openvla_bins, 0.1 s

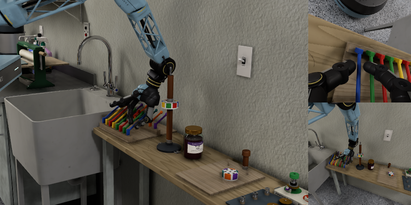R -82 83 1762, -42 87 27, -71 -50 50, 13, tips 0 -19 176, 30 125 157, 0 17 178, -30 125 157. Camera 612, 1 -97 -25

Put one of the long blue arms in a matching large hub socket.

127 131 129 128 128 128 22 128 128 128 128 128 128 128 128 128 128 128 128
